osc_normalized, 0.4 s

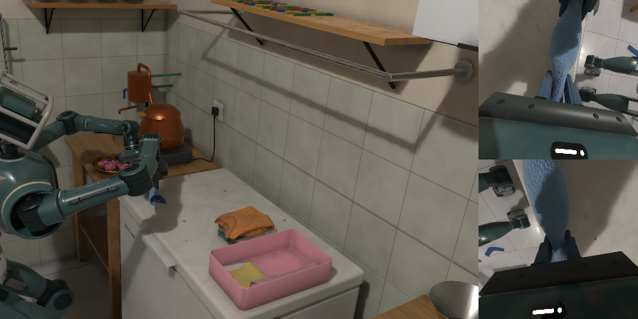R 481 -73 67, 0 1 -100, 100 1 0, 23. L 482 53 68, 0 -50 -86, -100 0 0, 23. Base. Camera -165 -1620 927, 51 77 -39, 85 -53 8

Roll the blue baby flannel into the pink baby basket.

[0.045, -0.021, 0.186, 0.003, 0.002, 0.139, 0.61, -0.028, -0.029, 0.179, -0.002, 0.011, 0.141, 0.63, 0.000, 0.000, 0.000]
